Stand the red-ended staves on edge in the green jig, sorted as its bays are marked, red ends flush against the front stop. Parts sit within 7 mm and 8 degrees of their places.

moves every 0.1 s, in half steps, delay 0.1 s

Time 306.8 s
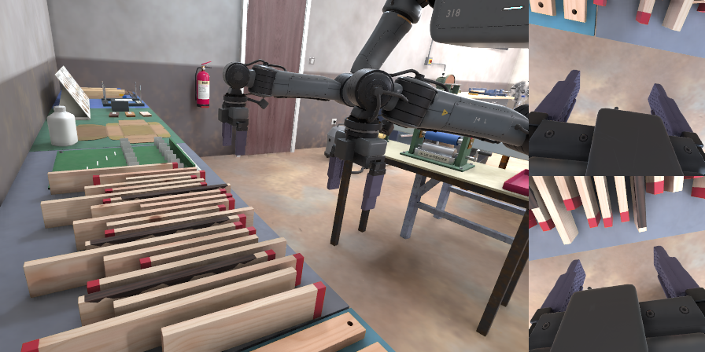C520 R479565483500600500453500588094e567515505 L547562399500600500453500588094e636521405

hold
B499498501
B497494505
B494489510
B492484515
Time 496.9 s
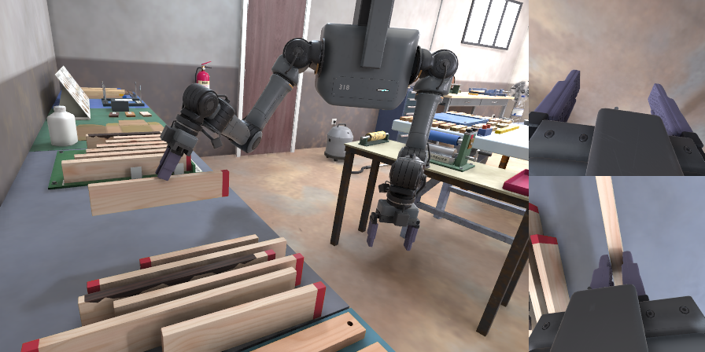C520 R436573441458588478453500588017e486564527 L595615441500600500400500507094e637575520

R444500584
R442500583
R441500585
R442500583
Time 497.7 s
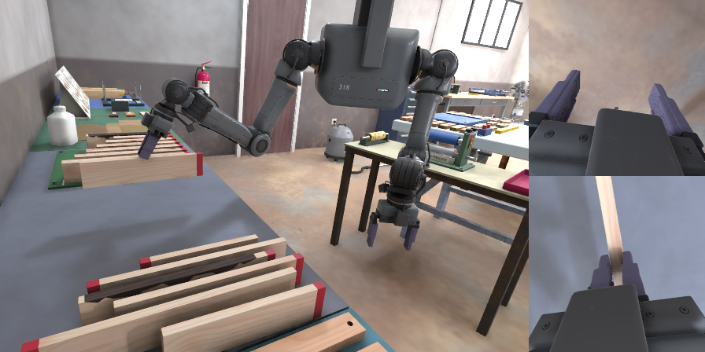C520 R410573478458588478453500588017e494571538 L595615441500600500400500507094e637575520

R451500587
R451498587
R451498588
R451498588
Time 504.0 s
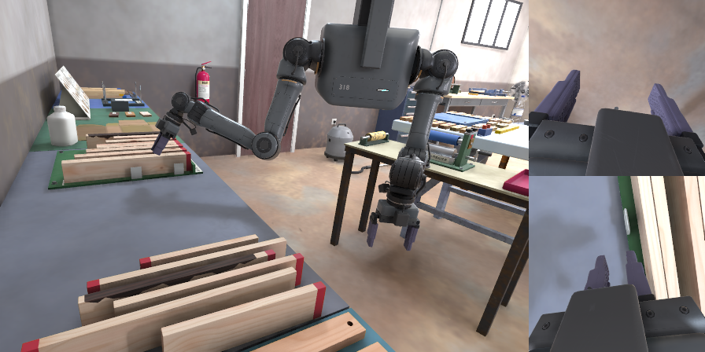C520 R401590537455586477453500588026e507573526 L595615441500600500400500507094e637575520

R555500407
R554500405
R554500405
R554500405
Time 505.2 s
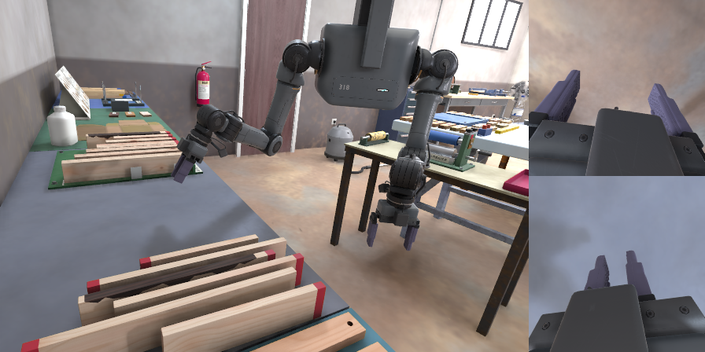C520 R438590474455586477453500589026e505576559 L595615441500600500400500507094e637575520

R545498401
R545498399501500498500
R545498399503498492500
R547500400507498486500
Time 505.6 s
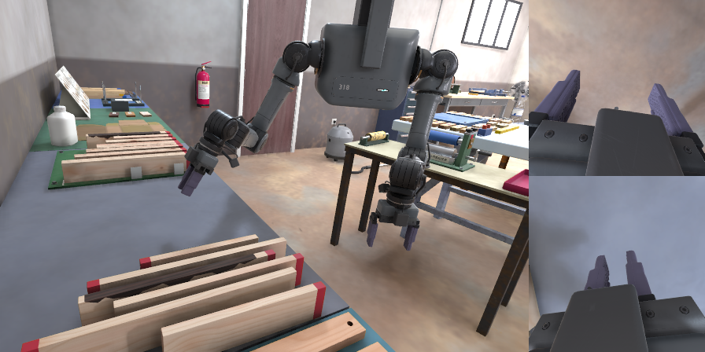C520 R449590452455587477454499589026e491571549 L595615441500600500400500507094e637575520

R547502400510500478500
R545502399512500473500
R547504400515500469500
R547508400515500469500
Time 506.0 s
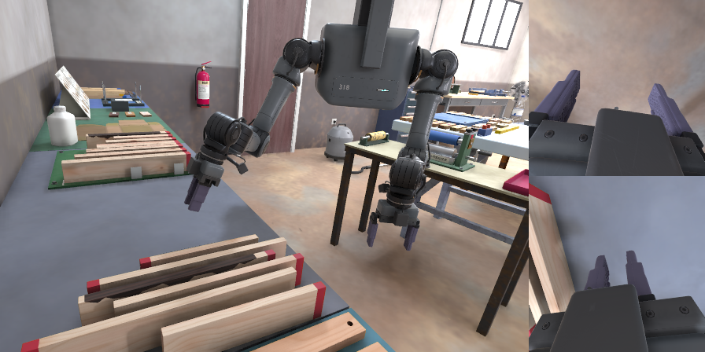C520 R459591430469594484453500588026e495567523 L595615441500600500400500507094e637575520

R543516405515500471500
R539524412515500471500
R530526430511500476500
R518518451508500484500
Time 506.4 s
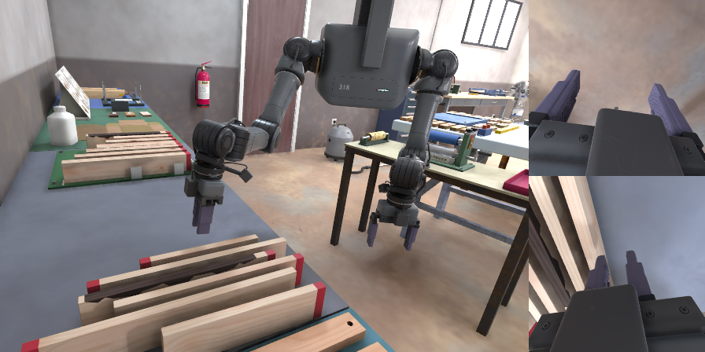C520 R469594409492600496453499589026e503554496 L595615441500600500400500507094e637575520

R507512475503500491500
hold
R500504500500500500500
hold
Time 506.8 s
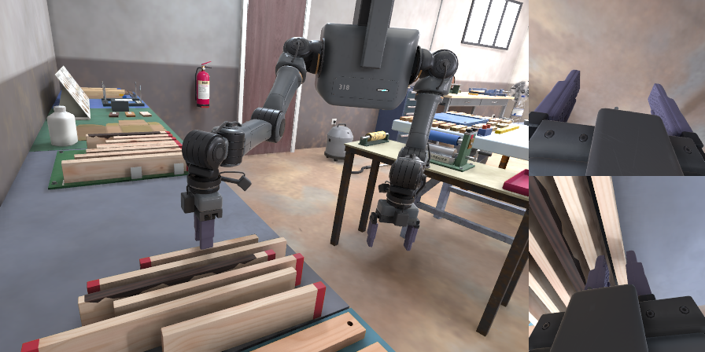C520 R471597402500600500453500588026e504545487 L595615441500600500400500507094e637575520

hold
R497508501
R499516502
R500518500
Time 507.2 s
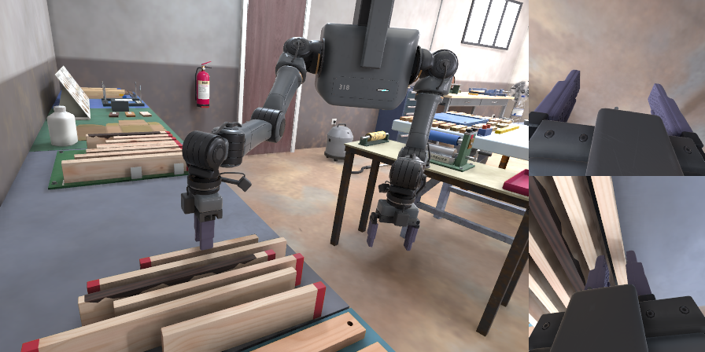C520 R471598402500600500453500588026e504544487 L595615441500600500400500507094e637575520

R501514498
R500508500
hold
hold
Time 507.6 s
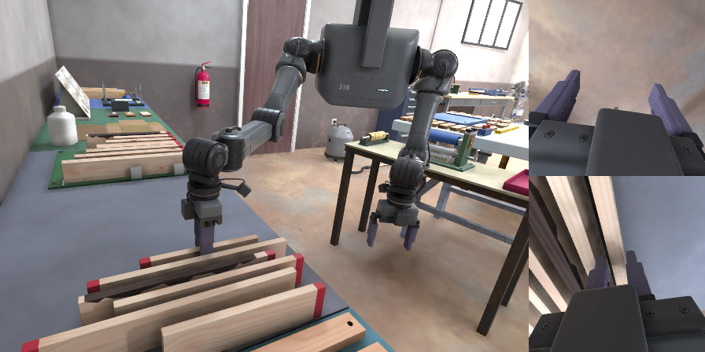C520 R471601402500600500453500588026e504544486 L595615441500600500400500507094e637575520

hold
R500500500500500500474
hold
hold
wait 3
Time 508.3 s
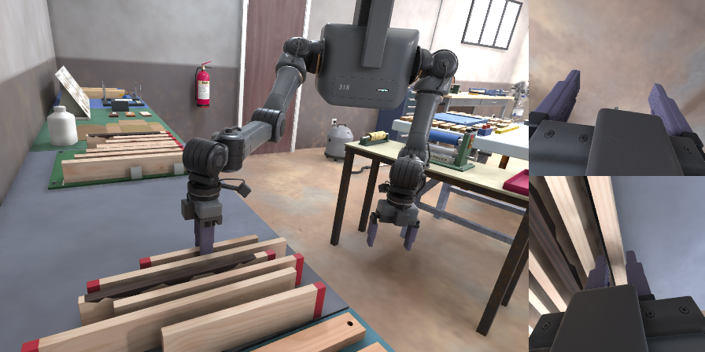C520 R471601402500600500453500588019e504545487 L595615441500600500400500507094e637575520

hold
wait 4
Re505494493
hold
R501500498e507484486
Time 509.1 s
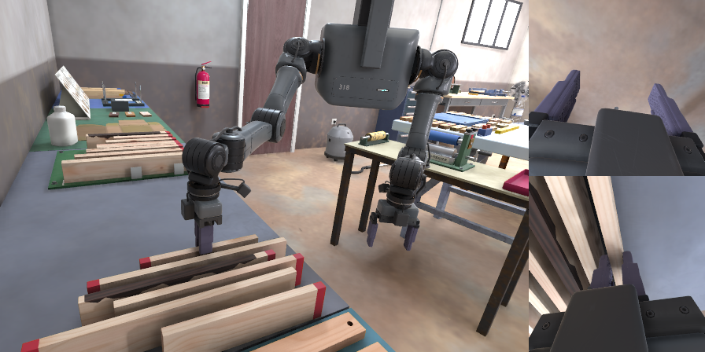C520 R471601402500600500453500588017e505544486 L595615441500600500400500507094e637575520

Re509478480
Re509476480
Re509474480
Re508470477
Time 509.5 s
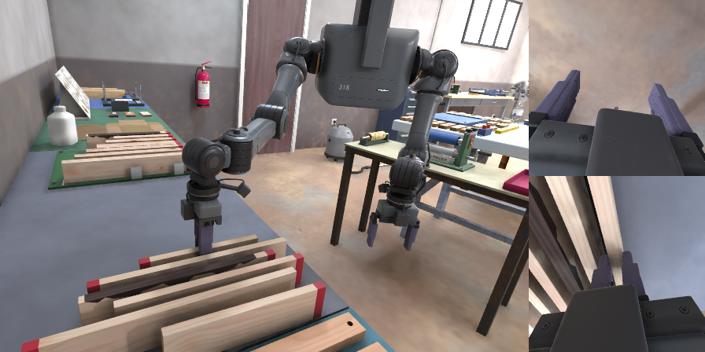C520 R471601402500600500453500588017e506540483 L595615441500600500400500507094e637575520

Re509464476
R494496498e503458475
R478482490e487452478
R461462486e473448481
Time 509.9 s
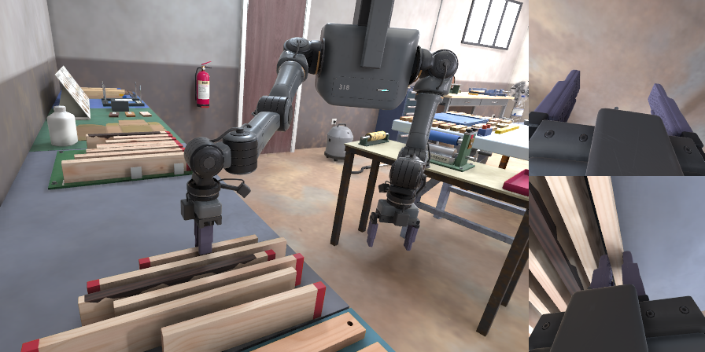C520 R471601402500600500453500588017e508533478 L595615441500600500400500507094e637575520

R448438491
R442424502500498500500
R439420516500494500500
R432424528500490500500
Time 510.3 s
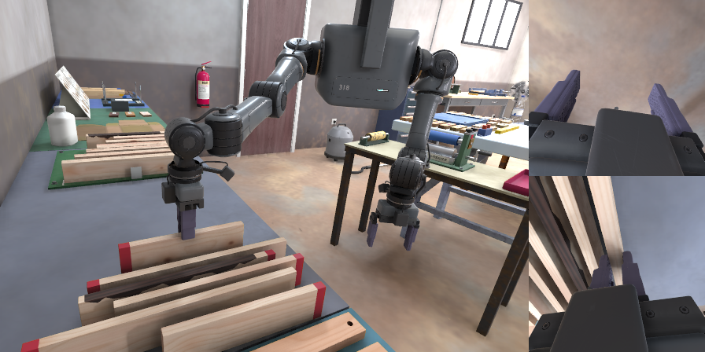C520 R460589401500600500453500588017e502523475 L595615441500600500400500507094e637575520

R427442535500480500500
R422460539500472500500
R418480543500468500500e456498522
R418492544500464500500
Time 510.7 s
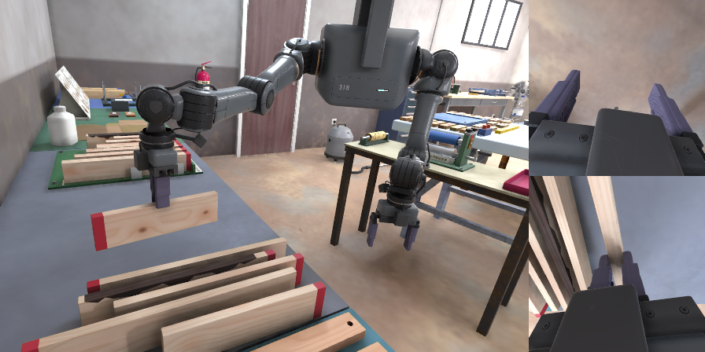C520 R445576408500600500440500580017e492522479 L595615441500600500400500507094e637575520

R424498545500464500500
R429500549500464500500
R434500552500464500500
R438500554500464500500
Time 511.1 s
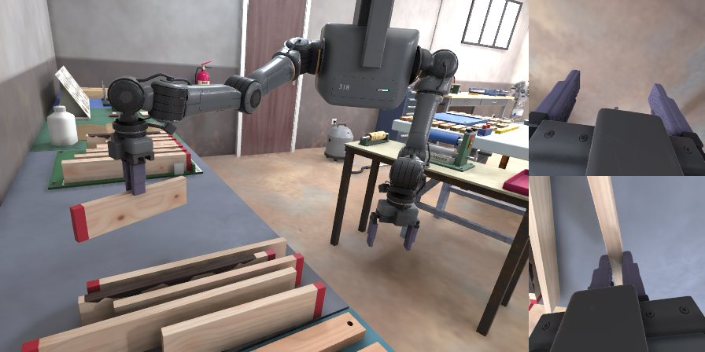C520 R428575418500600500421500561017e483524485 L595615441500600500400500507094e637575520

R441500555500464500500
R443500558499464502500
R443500558499466502500
R445500557502466501500
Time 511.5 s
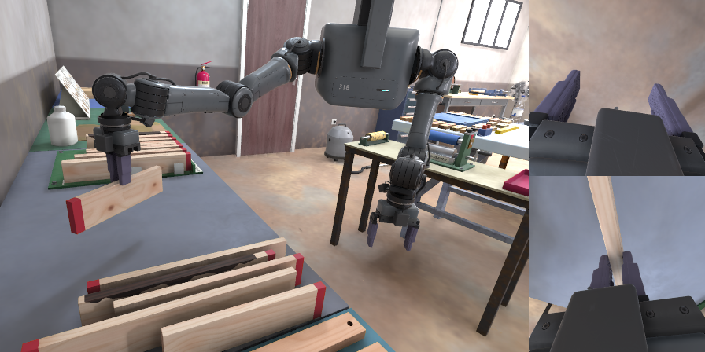C520 R414575430500600500407500536017e476529493 L595615441500600500400500507094e637575520

R447498557502464501500
R450498561500464500500
R457500565500464500500
R464500568500464500500
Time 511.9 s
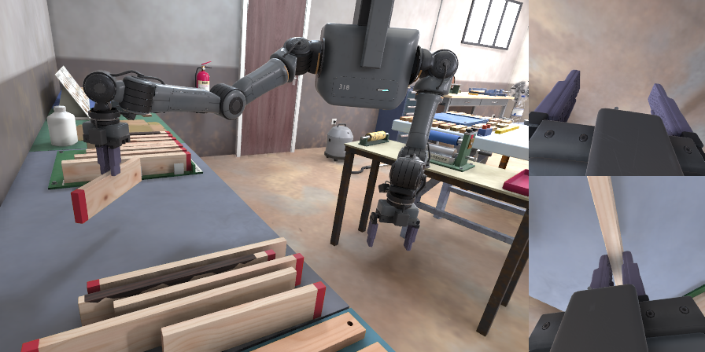C520 R402575443500600500400500510017e470531500 L595615441500600500400500507094e637575520

R472500571500464500500
R475500574500464500500
R475500574500464500500
R475500574500464500500
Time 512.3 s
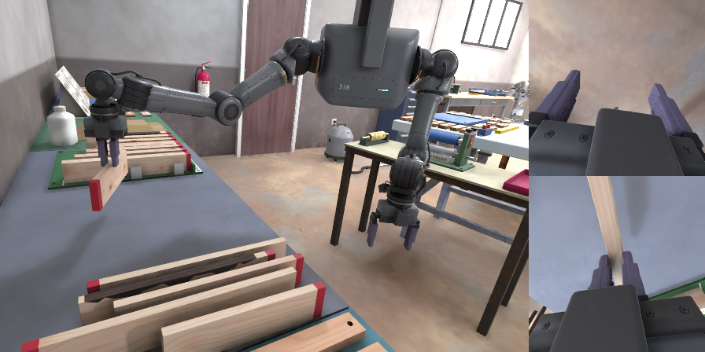C520 R396575459500600500402500482017e468538510 L595615441500600500400500507094e637575520

R476498572502464501500
R476500572502464501500
R473500573501466498500
R473500573501466498500
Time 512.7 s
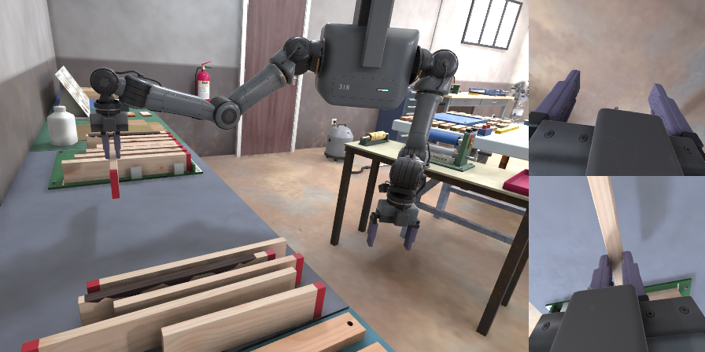C520 R390575475499600500411500455017e466543518 L595615441500600500400500507094e637575520

R473498573500464500500
R475500574500464500500
R478500573500464500500
R478498573500464500500
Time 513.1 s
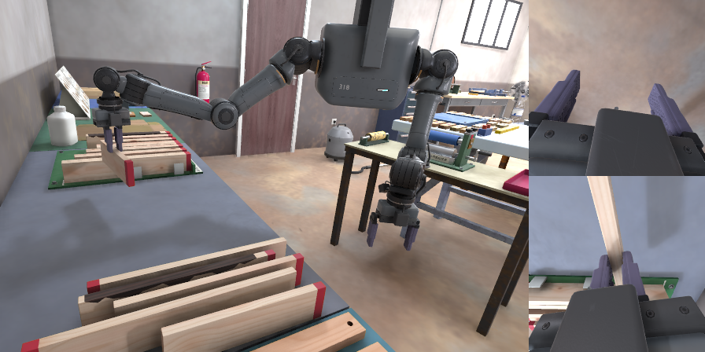C520 R384575492500600500426500433017e465545525 L595615441500600500400500507094e637575520

R479498575502464501500
R480500578502464501500
R483500577500464500500
R481498576500464500500
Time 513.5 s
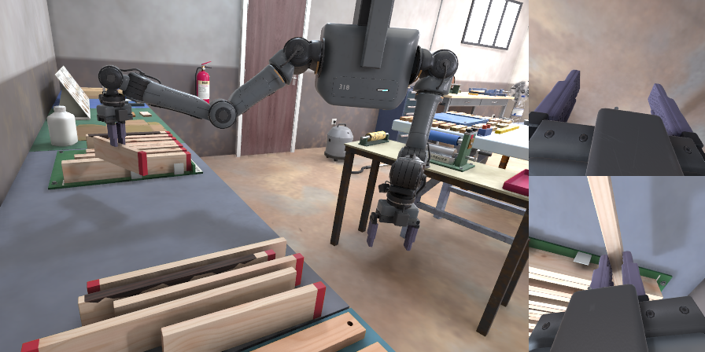C520 R380575509500600500448500415017e463546531 L595615441500600500400500507094e637575520

R481498576500464500500
R481500576500464500500
R481500576500466500500
R483500577500466500500
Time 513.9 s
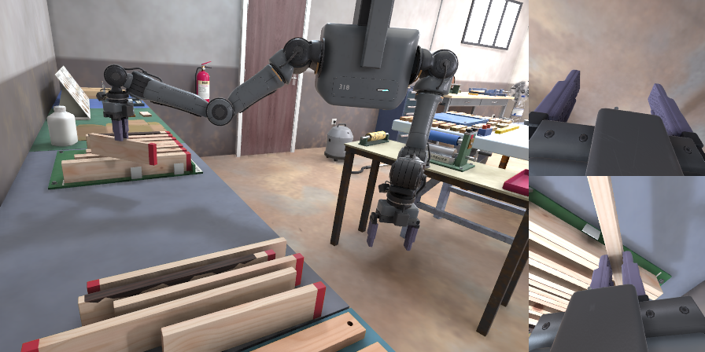C520 R376575526500600500474500403017e461545538 L595615441500600500400500507094e637575520

R484498579500464500500
R487498581502464501500
R491498582502464501500
R493500583500464500500
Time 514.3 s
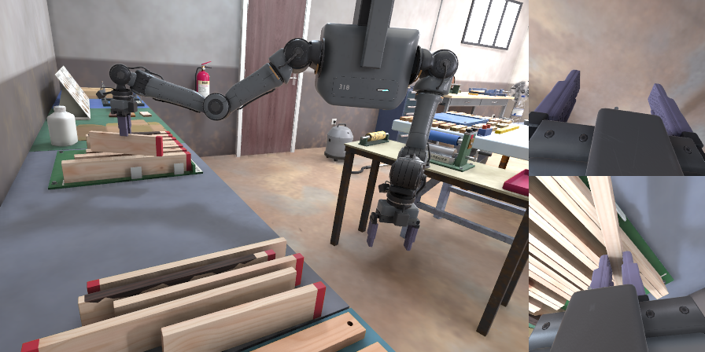C520 R372575543500600500501500400017e458542545 L595615441500600500400500507094e637575520

R493502583500464500500e481474540
R494504581500464500500e479466546
R495506573500466500500e482466549
R502508565500470500500e488472545
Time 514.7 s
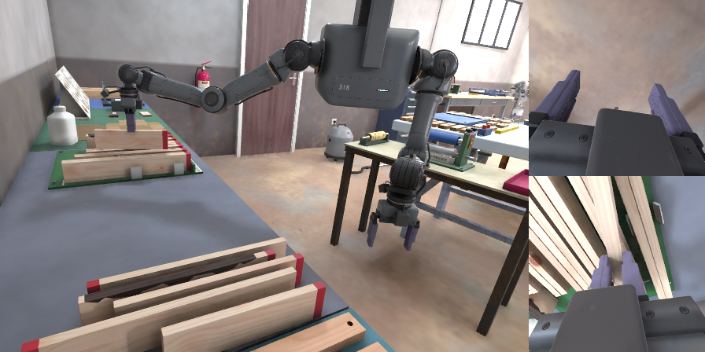C520 R371575561500600500529500404017e454538554 L595615441500600500400500507094e637575520

R511506551500476500500e495486530
R515504533500484500500e501498515
R510502514
R503500503
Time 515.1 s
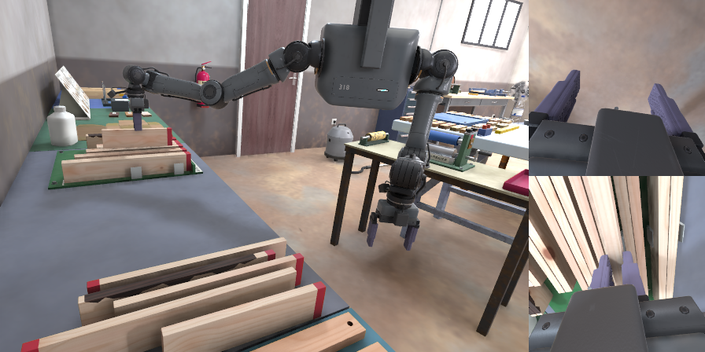C520 R372577573500600500546500411017e453534561 L595615441500600500400500507094e637575520

hold
hold
B498499500
B491494500
B480487500
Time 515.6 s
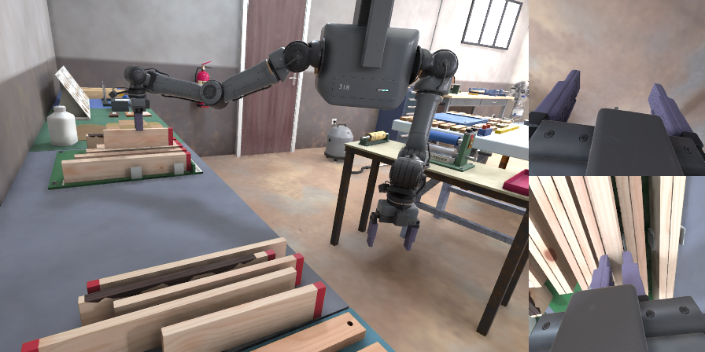C520 R373577573500600500547500412017e453534561 L595615441500600500400500507094e637575520

B468480500
B459474500
B453470500
B450469500
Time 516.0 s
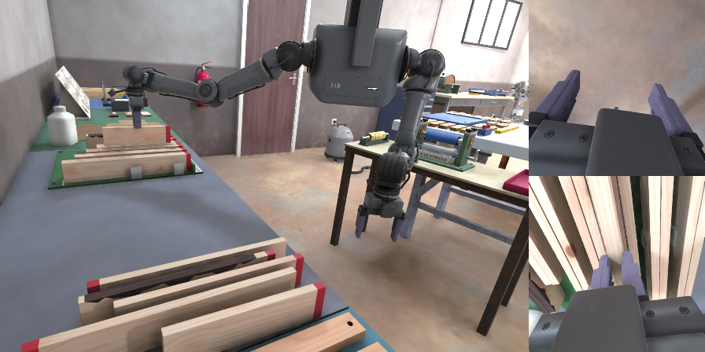C520 R366577586500600500547500411017e446534574 L588615454500600500400500507094e630575533

B451470500
B456473500
B464477500
B474484500
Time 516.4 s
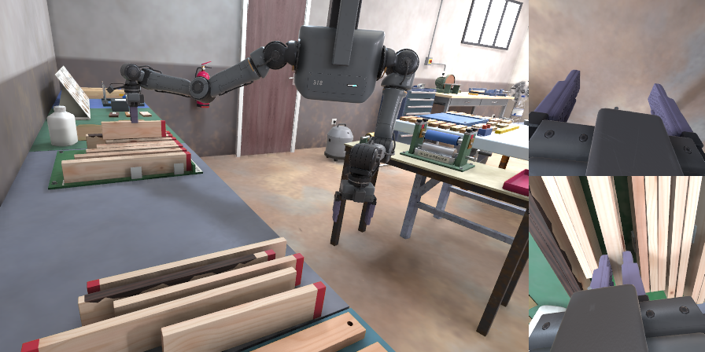C520 R354577609500600500546500411017e434534597 L576616477500600500400500507094e618575555

B487492500
hold
hold
hold
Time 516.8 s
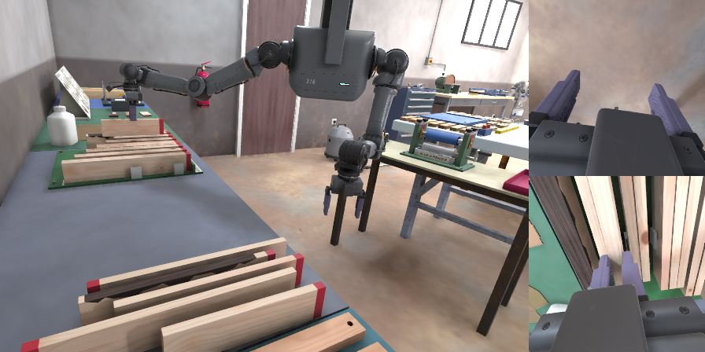C520 R350577617500600500546500411017e430534604 L572616485500600500400500507094e614575563

hold
hold
hold
hold
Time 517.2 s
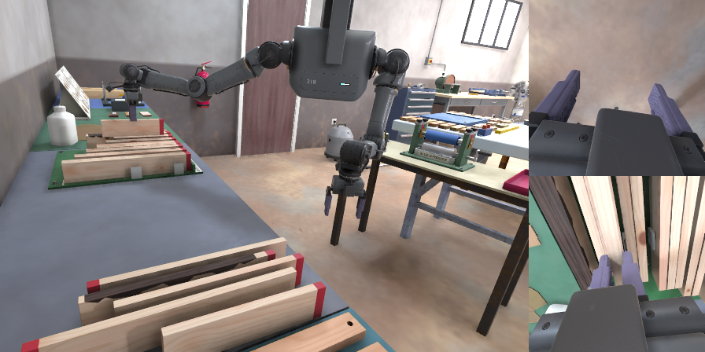C520 R350577616500600500546500411017e430534604 L572615484500600500400500507094e614575562

R500504500
R502508501
R504508501e498496506
R502504501
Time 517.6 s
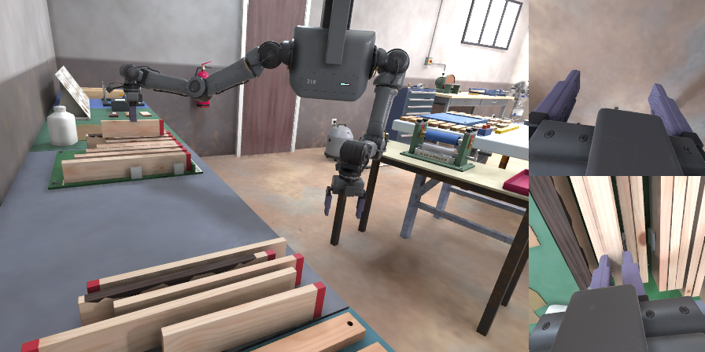C520 R350578616500600500547500411017e430535604 L572615484500600500400500507094e614575563

hold
hold
hold
R509510505499498502500
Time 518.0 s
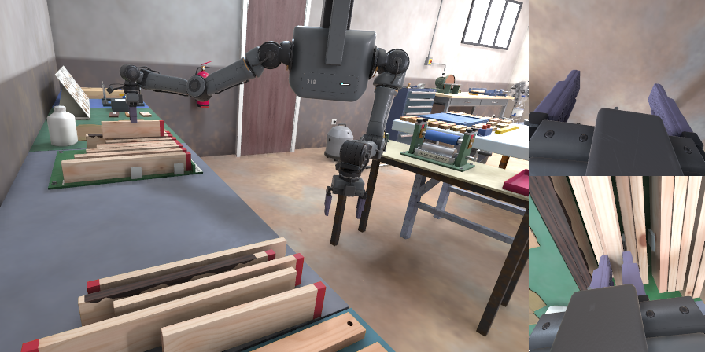C520 R350579616500600500546500411017e430534605 L572615484500600500400500507094e614575563

R516518508
R522528510499500502500
R521534512499500504500
R526550516497500503500
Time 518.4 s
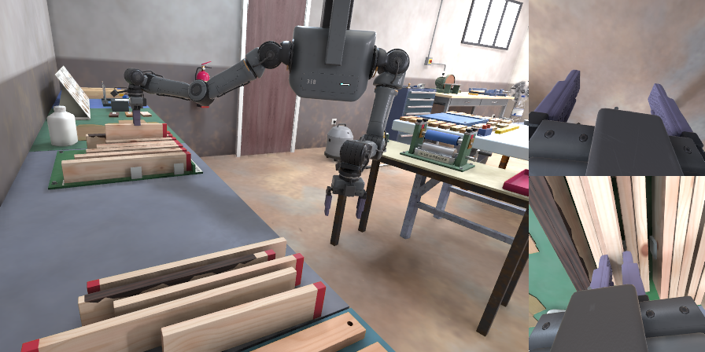C520 R354583618498600499547500412017e432538604 L572615484500600500400500507094e614575563

R532562518
R529554515499500502500
R520536509
R511520506
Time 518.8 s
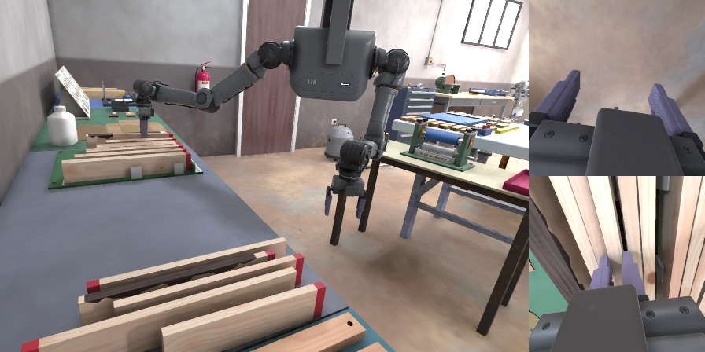C520 R360595621496600498547500412017e438546605 L572615484500600500400500507094e614575563

R505512504
R501506503
hold
hold
